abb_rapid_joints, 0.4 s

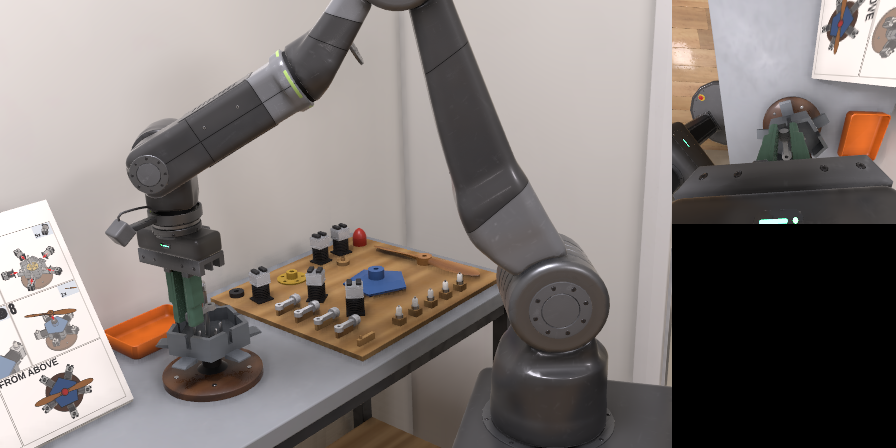R joints -17 30 88 0 61 -57, 525 73 942, 0 0 -100, 96 -28 0, 16. Torso joints 405. Base. Camera -26 988 1424, 32 -89 -33, -94 -32 -6
MoveAbsJ [-17.0,30.2,88.5,-0.2,61.3,-56.8], vmax, fine, tool0;
g_MoveTo 15.6;
Set_torso [405.0];
Set_base [0.0,0.0,0.0];

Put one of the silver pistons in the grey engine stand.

MoveAbsJ [-17.7,33.1,87.8,0.2,59.0,-65.8], vmax, fine, tool0;
g_MoveTo 0.0;
Set_base [0.0,-0.1,0.0];
